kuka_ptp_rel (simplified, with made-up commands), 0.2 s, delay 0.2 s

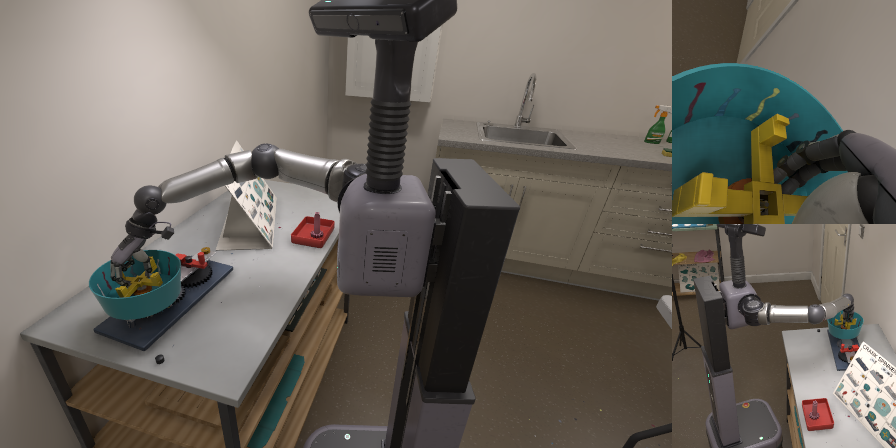R joints 95 34 73 70 -76 -49 -8, 616 -104 126, -12 -8 -99, 76 63 -14, 32, tips 13 16 104, 20 61 105, 5 61 105, -8 36 47. Torso joints 790. Base. Camera 136 623 688, 0 -88 -47, -100 -1 3

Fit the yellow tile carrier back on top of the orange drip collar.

PTP_REL {A1 0.43, A2 1.55, A3 -1.00, A4 2.74, A5 -2.06, A6 3.18, A7 3.03}
GRIP(16.9)
SET_thumb({thumb_x -0.7, thumb_y -1.3, thumb_z 0.8})
